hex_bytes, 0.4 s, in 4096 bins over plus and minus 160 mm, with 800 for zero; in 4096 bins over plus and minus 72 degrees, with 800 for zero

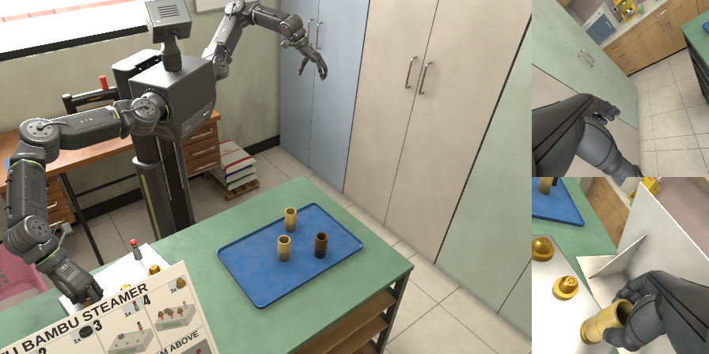R -429 776 537, 0 100 0, 89 0 -45, 29, tips 12 17 104, 20 58 105, 4 59 105, -8 36 47, -18 35 43. L 170 634 1459, 0 100 0, -89 0 45, 81, tips 13 10 103, 18 -89 104, 3 -90 105, -11 -90 102, -24 -88 86. Base. Camera 929, -1 62 79, 100 2 0

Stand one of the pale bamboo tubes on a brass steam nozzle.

7F78067E58008008009A17CC65F8918228E98427FF8F185A8008008008008008008057FC800800800800000800800800800800800800800800800800800800800800800800800
